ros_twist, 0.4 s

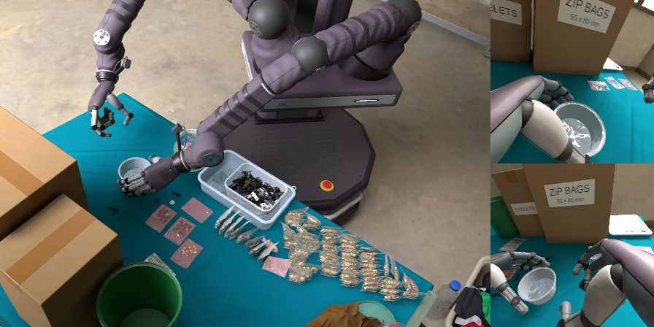R 159 -629 102, 53 41 -74, 61 -79 1, 28, tips 15 12 123, 15 76 128, 6 35 80, -9 32 71, -22 31 63. L 264 -584 40, -54 -54 -64, -71 71 0, 110, tips 15 21 139, 21 -104 141, 4 -104 140, -12 -105 136, -28 -107 120. Camera 1230 -526 1210, -63 17 -76, 16 98 9

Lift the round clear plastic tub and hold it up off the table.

right_twist: {linear: {x: 0.000, y: 0.000, z: 0.000}, angular: {x: 0.00, y: 0.00, z: 0.00}}
right_gripper: {position: 0.015}
right_thumb: {thumb_x: 0.002, thumb_y: 0.010, thumb_z: 0.000}
right_index: {index_x: 0.000, index_y: -0.024, index_z: 0.001}
right_middle: {middle_x: 0.000, middle_y: 0.000, middle_z: 0.000}
right_ring: {ring_x: 0.000, ring_y: 0.000, ring_z: 0.000}
right_little: {little_x: 0.000, little_y: 0.000, little_z: 0.000}
left_twist: {linear: {x: -0.001, y: 0.000, z: -0.001}, angular: {x: 0.00, y: 0.00, z: 0.00}}
left_gripper: {position: 0.102}
left_thumb: {thumb_x: 0.000, thumb_y: -0.010, thumb_z: -0.001}
left_index: {index_x: 0.000, index_y: 0.006, index_z: 0.000}
left_middle: {middle_x: 0.000, middle_y: 0.006, middle_z: 0.000}
left_ring: {ring_x: 0.000, ring_y: 0.007, ring_z: 0.000}
left_little: {little_x: 0.000, little_y: 0.009, little_z: 0.002}
